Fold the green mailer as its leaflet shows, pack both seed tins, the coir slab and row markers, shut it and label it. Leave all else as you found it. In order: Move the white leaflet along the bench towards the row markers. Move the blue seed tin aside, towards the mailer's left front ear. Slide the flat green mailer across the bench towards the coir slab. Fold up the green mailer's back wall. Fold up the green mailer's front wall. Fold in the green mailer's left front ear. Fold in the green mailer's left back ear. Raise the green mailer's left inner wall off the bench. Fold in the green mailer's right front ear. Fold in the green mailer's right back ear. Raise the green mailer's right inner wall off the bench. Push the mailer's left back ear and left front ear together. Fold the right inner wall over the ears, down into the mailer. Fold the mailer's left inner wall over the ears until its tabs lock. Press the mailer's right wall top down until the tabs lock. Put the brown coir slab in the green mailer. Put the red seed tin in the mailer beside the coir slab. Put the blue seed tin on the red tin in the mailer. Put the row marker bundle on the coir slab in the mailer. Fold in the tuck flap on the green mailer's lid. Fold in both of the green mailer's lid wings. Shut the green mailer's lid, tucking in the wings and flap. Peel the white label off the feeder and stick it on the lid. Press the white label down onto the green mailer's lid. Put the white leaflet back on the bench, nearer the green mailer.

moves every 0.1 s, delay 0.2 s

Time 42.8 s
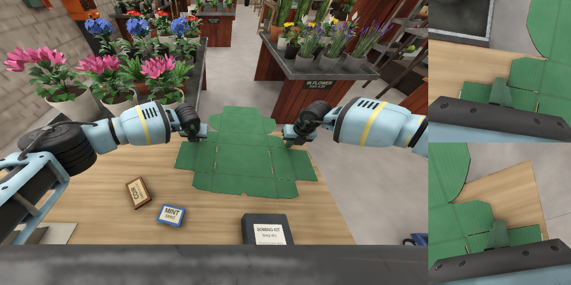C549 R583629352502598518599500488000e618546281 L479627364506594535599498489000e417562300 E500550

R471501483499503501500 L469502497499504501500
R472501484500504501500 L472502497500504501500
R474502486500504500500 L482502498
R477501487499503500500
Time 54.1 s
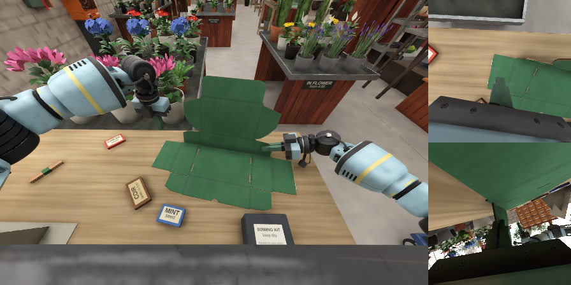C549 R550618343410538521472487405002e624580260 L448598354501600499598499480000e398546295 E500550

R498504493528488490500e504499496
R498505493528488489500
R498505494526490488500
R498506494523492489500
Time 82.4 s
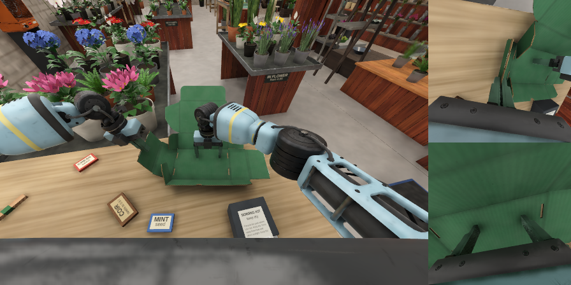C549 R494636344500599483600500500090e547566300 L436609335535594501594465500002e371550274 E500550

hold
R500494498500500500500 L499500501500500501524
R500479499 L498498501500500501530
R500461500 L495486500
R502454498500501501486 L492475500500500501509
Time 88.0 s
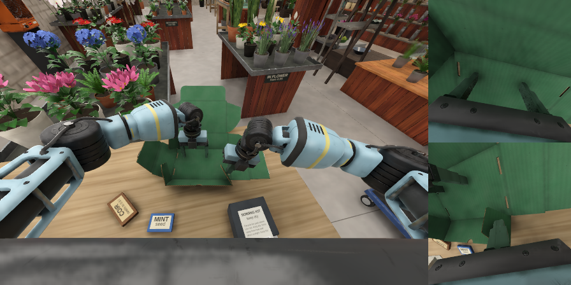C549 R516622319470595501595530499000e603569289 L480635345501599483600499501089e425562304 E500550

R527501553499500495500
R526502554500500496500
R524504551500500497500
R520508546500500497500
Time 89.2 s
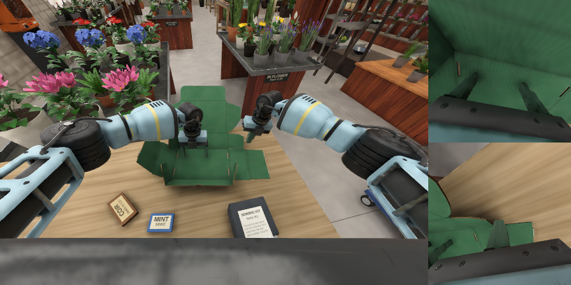C549 R540628360484599500599516499000e591565297 L480635345501599483600499501089e425562304 E500550

hold
R499502501
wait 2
R500501502
hold
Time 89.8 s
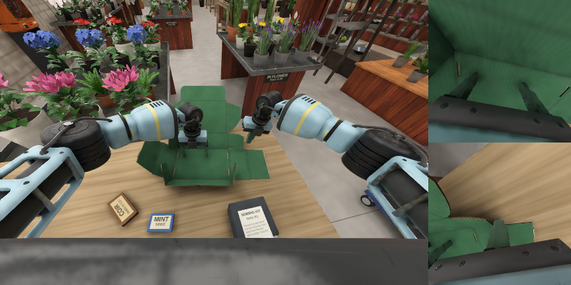C549 R540628360484599500599516499000e591565297 L480635345501599483600499501089e425562304 E500550

R499502502
R496503504
R494504505501500501500
R494504506
R495501503
R496497499
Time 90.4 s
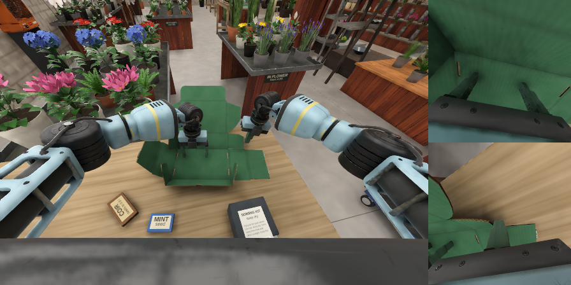C549 R539629361483599501599517499000e590565297 L480635345501599483600499501089e425562304 E500550

R496493495
R494490492
R491487490
R487486488
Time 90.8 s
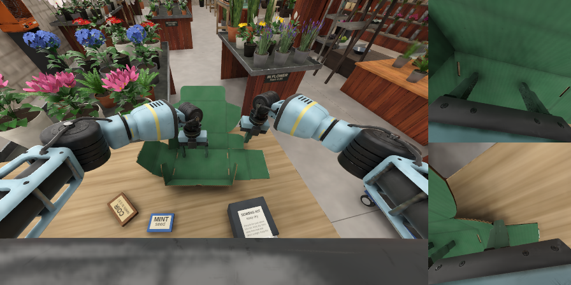C549 R537628361483599501599517499000e590565297 L479635345501599483600499501089e425562304 E500550

R480489489500500503500
R471495491500500507500
R464503493500500510500
R462508495499500510500
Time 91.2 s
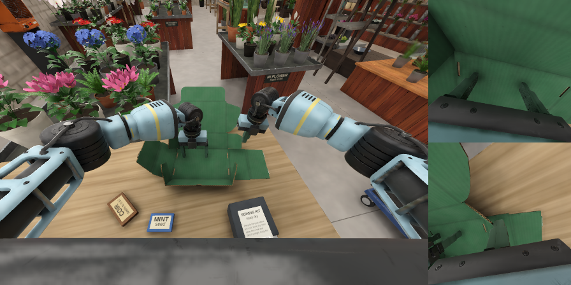C549 R532621356482598502598518499000e592563297 L479635345501599483600499501089e424562304 E500550

R465507498499500510500
R467509502500500509500
R471511505500500507500
R475511507500500504500
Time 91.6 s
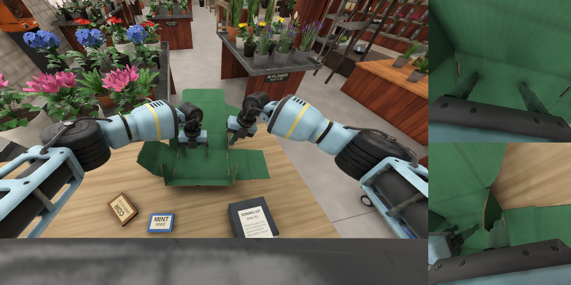C549 R517623353468595502595532499000e588567297 L480635345501599483600499501089e425562304 E500550

R491506505500500500500
R516497500500500496500
R540490496500500492500
R554488491500500489500e537482493
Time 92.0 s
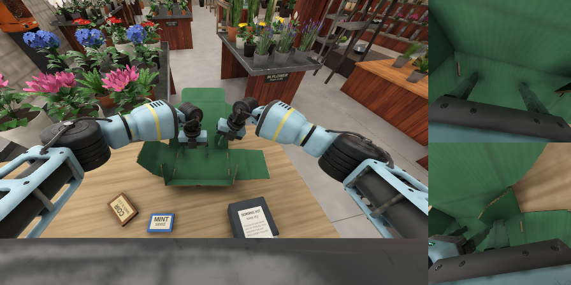C549 R507626355462593501593538499000e581570298 L480635345501599483600499501089e425562303 E500550

R559489485500500488500
R561494479499500488500
R561498476499500488500
R559498476499500488500
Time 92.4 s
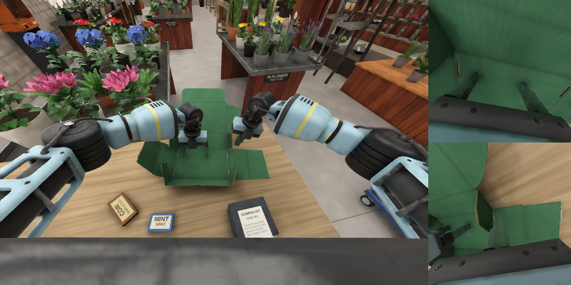C549 R528622351476597502597524499000e596564295 L480635345501599483600499501089e425562304 E500550

R554503477499500489500
R545510482499500492500
R533520489499500495500
R520529496
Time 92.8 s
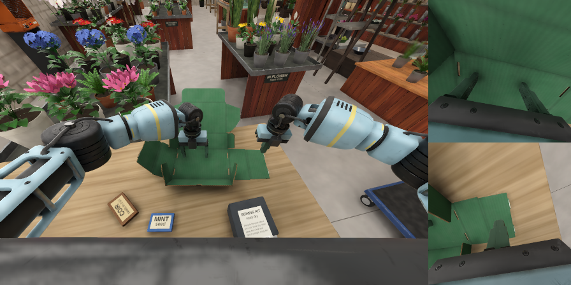C549 R554621339493600502600507499000e613560286 L480635345501599483600499501089e425562304 E500550

R509526500
R503513501
hold
R500501501
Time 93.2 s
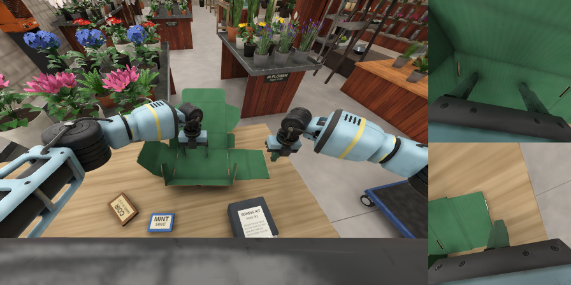C549 R564631336498600501600502499000e617563281 L480635345501599483600499501089e425562304 E500550

hold
R500506501500501496500
R498513500500501490500
R497517500500500489500
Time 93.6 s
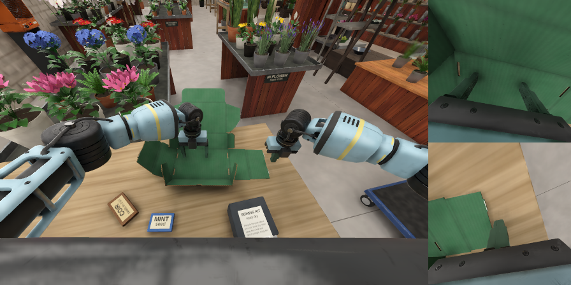C549 R564632336499600501600501498000e617563281 L480635345501599483600499501089e425562304 E500550

R499515501
R500510501
hold
hold
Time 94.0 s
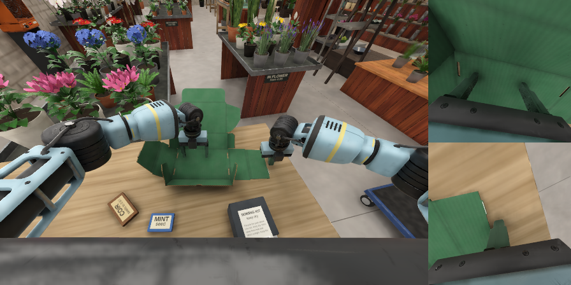C549 R563637336510600501600490498000e613565284 L480635346501599483600499501089e425562304 E500550

R497505501
R494504501
R491503501
R489502501
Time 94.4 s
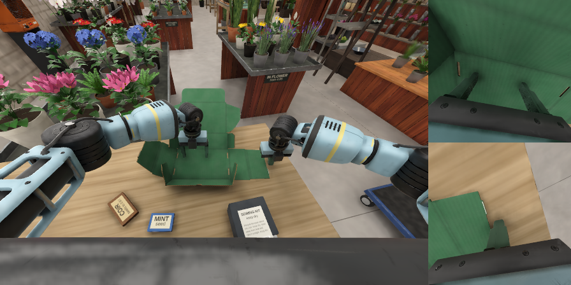C549 R563637336510599501599490498000e612565285 L479635346501599483600499501089e425562304 E500550

R492499501
R496495501
R498490501
R497488501
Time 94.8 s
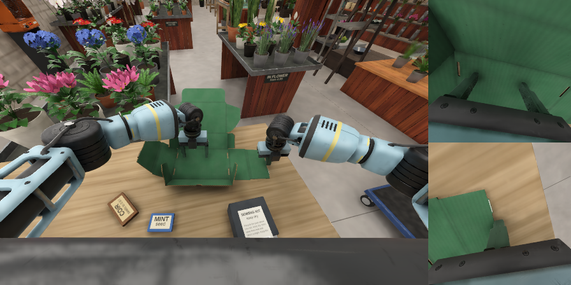C549 R560636335510599501599490498000e611566286 L480635345501599483600499501089e425562304 E500550

R495486501
R492484501500500502500
R487482501500500507500
R481481501500500511500
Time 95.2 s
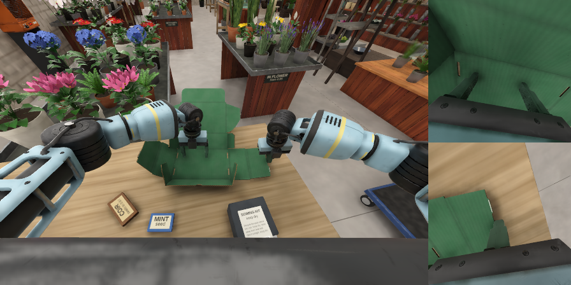C549 R559631336510599501599490498000e611564286 L479635345501599483600499501089e425562304 E500550

R477482501500499508500
R474484501500499504500
R471488501
R474492501
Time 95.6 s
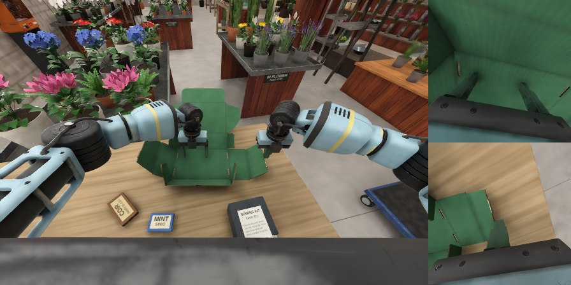C549 R552622336501600502600499498000e612561286 L479635346501599483600499501089e424562304 E500550

R492493501
R511494500500500504521
R519498499500500512500
R519505498499499519537
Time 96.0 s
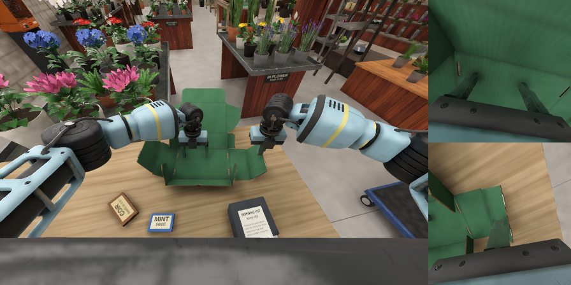C549 R547617335499600502600501498000e608560290 L480635345501599483600499501089e425562304 E500550

R517510497500499521500
R514511497500500520500
R508507499500500513500
hold
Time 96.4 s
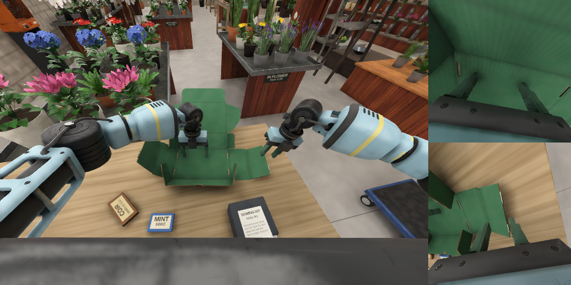C549 R554619334473596502596527499040e620562278 L479635345501599483600499501089e425562304 E500550

hold
hold
R495513501e497502503
R490524500499500500500
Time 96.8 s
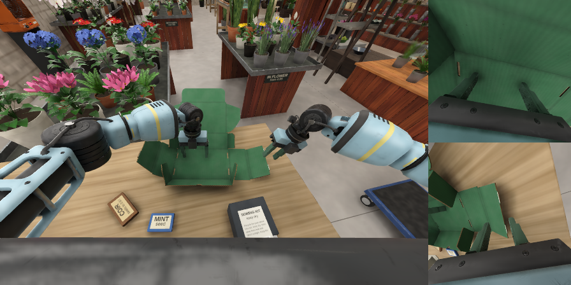C549 R556620334465594502594535499040e624564274 L480635345501599483600499501089e425562304 E500550

R488526501
R490521502500500501494
R490510501
R491498501500500500484
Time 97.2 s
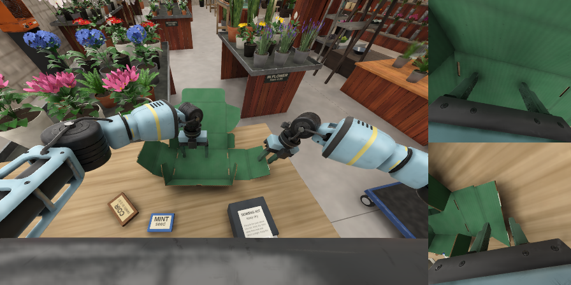C549 R551629333465594501594535499040e622566275 L480635345501599483600499501089e425562304 E500550

R489486502
R487479501500500500469
R485480501
R487484502
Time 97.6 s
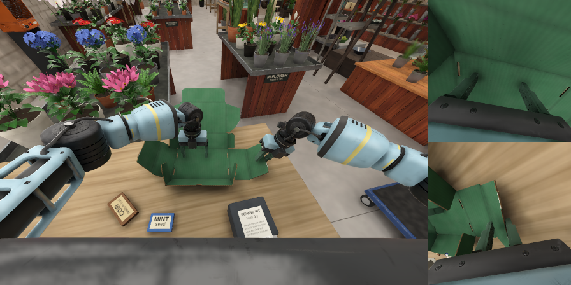C549 R547626333465594502594535499019e620567277 L479635345501599483600499501089e425562304 E500550

R492491501
hold
hold
R500501502499500500491
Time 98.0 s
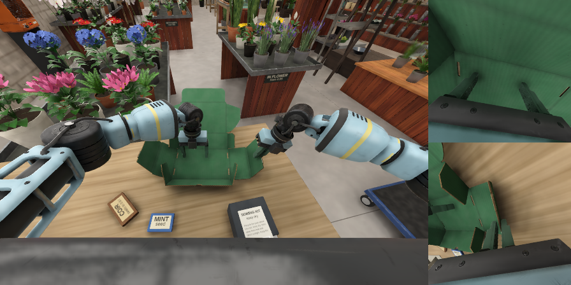C549 R543620333465594502594535499009e618565280 L480635345501599483600499501089e425562304 E500550

hold
hold
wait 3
R492489501500500493500
R484477501500500487500
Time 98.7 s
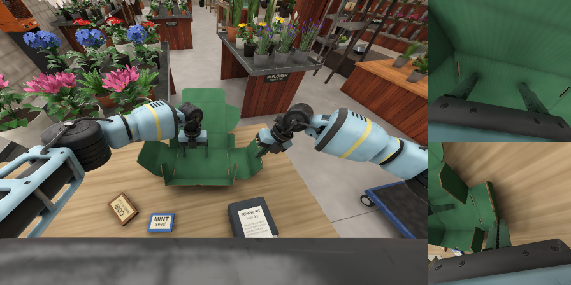C549 R543620333465594501594535499002e618565280 L480635345501599483600499501089e425562304 E500550

R477473501500500485500
R474475502500500486500
R470479502500500487500
R468484502500501487500
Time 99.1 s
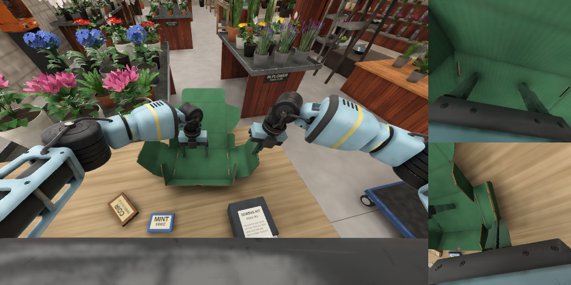C549 R537612334481598501598519499002e610560288 L480635345501599483600499501089e425562304 E500550

R466488502500501487500
R465492502500500488500
R465497502500500489500
R471501502500500491500
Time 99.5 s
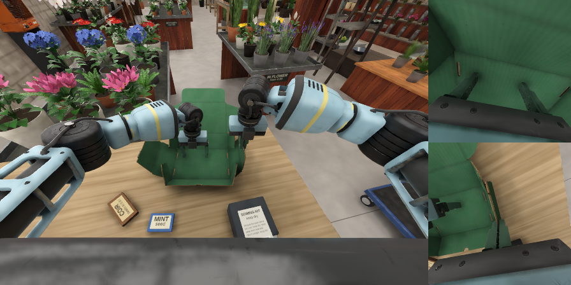C549 R524604334503600501600497498002e591553300 L479635346501599483600499501089e425562304 E500550

R492502502500500500500
R515502502500501512500
R530504502500501520500
R535508502500500522500
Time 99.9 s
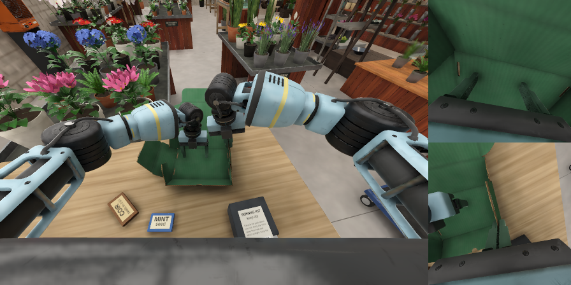C549 R515602334515599501599485499002e578550304 L480635345501599483600499501089e426562304 E500550

R535513501500500523500
R533516501500500522500
R529518501499500518500
R522517501499500513500e528510476
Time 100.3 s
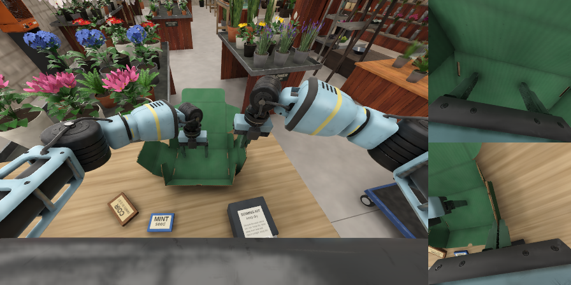C549 R528604334484599501599516499002e603557294 L479635346501599483600499501089e425562304 E500550

R512510501
R504504501
hold
R501501501499500500500
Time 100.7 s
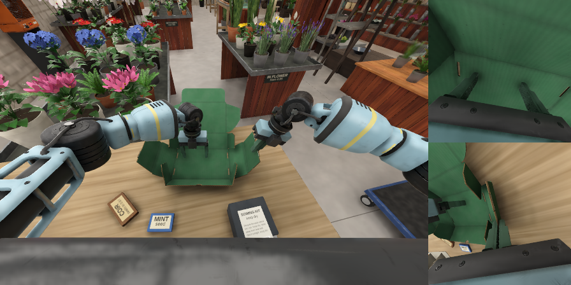C549 R538610334464593502593536499002e616562283 L479635346501599483600499501089e425562304 E500550

L499507500
L500491500
L500472499
L500453500
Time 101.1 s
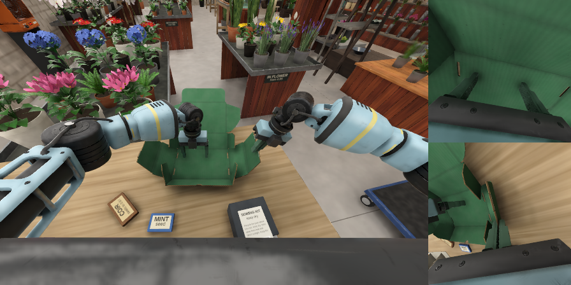C549 R538610334465593502593536499002e616562283 L480635345501599483600499501089e425562304 E500550

L499449499500498500503
L493458501498487500500
L486471503496476501505
L481485504495470501500
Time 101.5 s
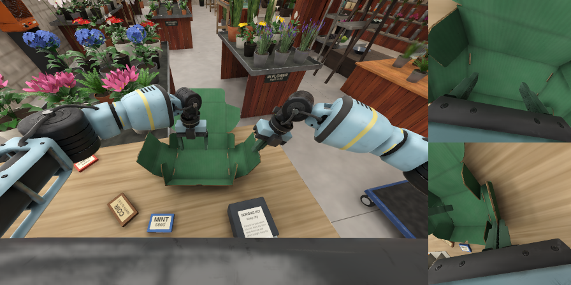C549 R538610333465594501594535499002e616561283 L479618345501599483600499502092e421553304 E500550

L479494503494467501503
L478498504494466501500
L479499504495466501504
L479499504495466501500e481498494
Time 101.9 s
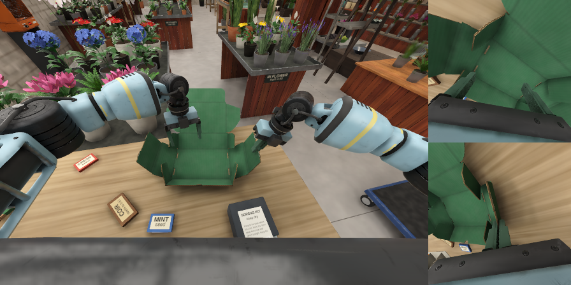C549 R538610333465594501594535499002e616561282 L472609346508597478590503543100e414550303 E500550

L480498505494466501503
L479498505494465501500
L479499505495466501503
L479498505495467501500
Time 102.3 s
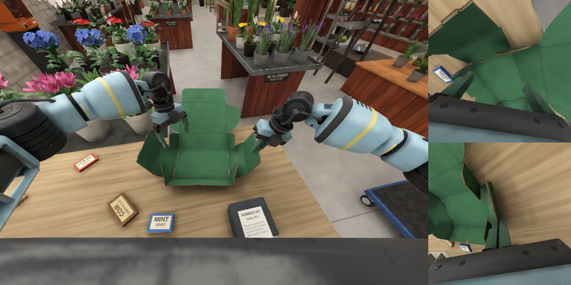C549 R538610333465594501594535499002e616561282 L463608349518595476556510582107e406549300 E500550

L481498505495469501500
L489499503497481500500
L497500501499494500500
hold
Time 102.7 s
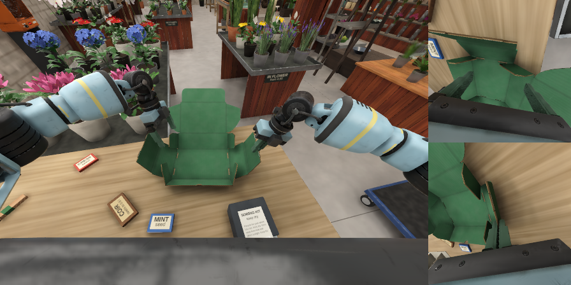C549 R538610333465594501594535499002e616561282 L454607351527594480509518598110e398550296 E500550

hold
L500501500
hold
hold
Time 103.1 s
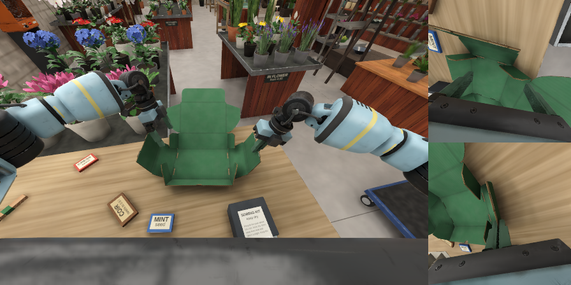C549 R538610333465594501594535499002e616561282 L453607351528594481503519598110e397550296 E500550

hold
L500509499
L500516498499500501500
L500515499498500501500
L500509499497501500500
L501505493500502500500
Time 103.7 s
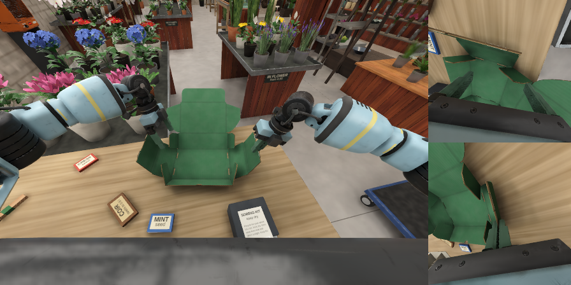C549 R538610333465594501594535499002e616561282 L453610351528594480503520598110e397551296 E500550

R499500500 L502501486504503500500
R495497500500500497500 L502501482504504500500
R491494500500500494500 L502502482503504500500
R488493501499500492500 L502503482501504500500
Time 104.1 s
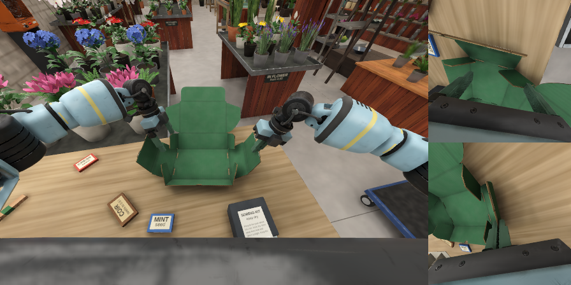C549 R538610333465594501594535499002e616561282 L453612348527594481506518598110e395552295 E500550

R486493501499500491500 L502503482499504500500e492498495
R484493501500500490500 L502504482497504500500e495498497
R483494501500500490500 L501505483496504501500
R483495501499500490500 L501506483496504501500
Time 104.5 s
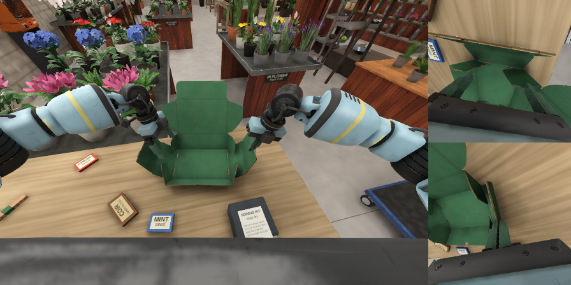C549 R534607334477597501597523499002e609558289 L454612341526595484512514598109e390551292 E500550

R483496501499501490500 L502507484497504500500
R485498501499501491500 L501507488501502500500
R487499501499500492500 L500507493504501500486
R492500500 L501506499502499500500
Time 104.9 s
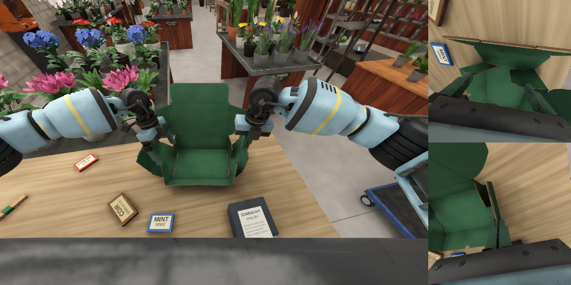C549 R527604334494600501600506498002e598554296 L455613334525595479517517597109e388552290 E500550

L503505504500496500477
L505506507501494500500
L505506507502494499490
R499501500 L503507506503494499500
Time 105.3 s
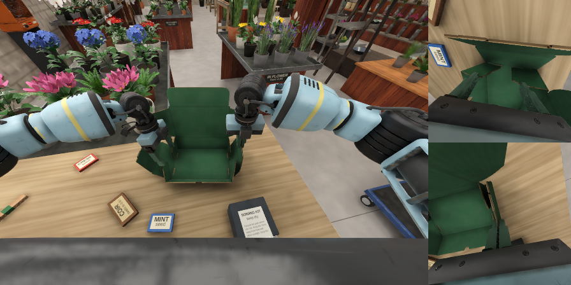C549 R524603334501600501600499499002e592552299 L455614334525595483515513598081e387552289 E500550

L502507504503495500493
L501507503502495500500
L502507503503495500495
L501508504504495501500
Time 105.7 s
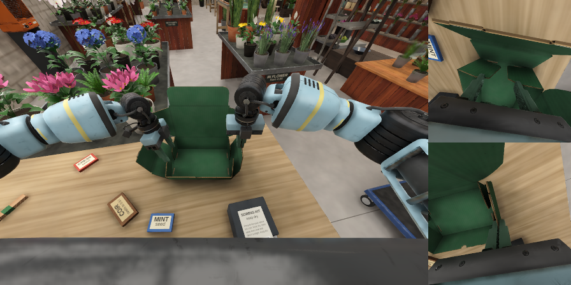C549 R524603334501600501600499499002e592552299 L457615336527595489507510599063e386553289 E500550

L501507503504496501494
L500508503504497500500
L500507503505497500496
L500508503506498500500
